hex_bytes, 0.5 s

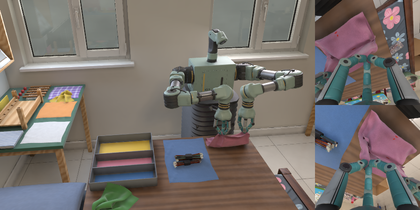R 350 846 1261, 1 100 -8, 99 0 13, 3, tips 0 -8 146, 7 7 146, -8 8 146. L 484 846 1277, 2 100 -8, 99 0 14, 2, tips 0 7 146, 6 -6 145, -8 -6 146. Base. Camera 973, -1 47 88, 100 2 0

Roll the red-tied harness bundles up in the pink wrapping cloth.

800800800800800800FFF800800800800800800800800800800800800800800800FFD800800800800800800800800800800800800
